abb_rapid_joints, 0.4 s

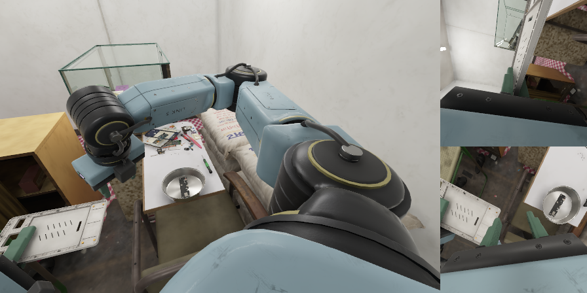R joints 92 61 -86 132 -109 93 78, 403 -258 921, 38 -12 -92, -14 -99 8, 54. L joints 12 -8 -27 100 -139 32 51, 501 -104 869, 67 -74 -1, 0 1 -100, 5. Torso joints 185. Camera 60 -80 1235, 36 -74 -57, -90 -44 0
T_ROB_R: MoveAbsJ [92.1,60.5,-86.3,132.1,-108.9,93.2,77.7], vmax, fine, tool0;
T_ROB_R: g_MoveTo 53.9;
T_ROB_L: MoveAbsJ [11.7,-7.6,-27.1,100.0,-139.0,31.6,51.5], vmax, fine, tool0;
T_ROB_L: g_MoveTo 4.8;
Set_torso [185.2];

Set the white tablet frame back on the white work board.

T_ROB_R: MoveAbsJ [91.9,49.8,-87.5,131.2,-112.7,102.1,102.3], vmax, fine, tool0;
T_ROB_L: MoveAbsJ [11.8,-7.6,-27.0,100.1,-139.1,31.8,51.6], vmax, fine, tool0;
T_ROB_L: g_MoveTo 0.0;
